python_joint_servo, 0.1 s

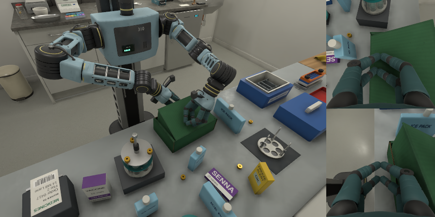R joints 99 37 -110 107 -63 33 -124, 451 36 903, 4 70 -71, 100 -6 0, 0, tips 19 -6 131, 19 7 130, -19 5 129, -19 -8 130. L joints 72 9 -50 53 79 -86 35, 606 1 927, 1 -55 -84, -100 -1 -1, 0, tips 18 6 130, 19 -7 130, -19 -13 131, -19 -2 125. Torso joints 630. Base. Camera 942 -347 1430, -61 40 -68, 52 85 3
right.servo_j([1.729, 0.642, -1.928, 1.861, -1.101, 0.570, -2.159])
right.gripper.move(0.000)
right.move_thumb(0.019, -0.006, 0.131)
right.move_index(0.019, 0.007, 0.130)
right.move_middle(-0.019, 0.005, 0.129)
right.move_ring(-0.019, -0.008, 0.130)
left.servo_j([1.249, 0.160, -0.870, 0.920, 1.381, -1.507, 0.603])
left.gripper.move(0.000)
left.move_thumb(0.018, 0.006, 0.130)
left.move_index(0.019, -0.007, 0.130)
left.move_middle(-0.019, -0.013, 0.131)
left.move_ring(-0.019, -0.002, 0.125)
torso.move(0.630)
base.move(0.000, 0.000, 0.000)

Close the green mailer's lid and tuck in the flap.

right.servo_j([1.727, 0.640, -1.925, 1.856, -1.097, 0.574, -2.162])
right.move_thumb(0.019, -0.004, 0.130)
right.move_index(0.019, 0.003, 0.129)
right.move_middle(-0.019, 0.004, 0.129)
right.move_ring(-0.019, -0.004, 0.129)
left.servo_j([1.232, 0.173, -0.863, 0.937, 1.384, -1.499, 0.619])
left.move_thumb(0.018, 0.004, 0.129)
left.move_index(0.019, -0.003, 0.129)
left.move_middle(-0.019, -0.008, 0.129)
left.move_ring(-0.019, 0.005, 0.129)
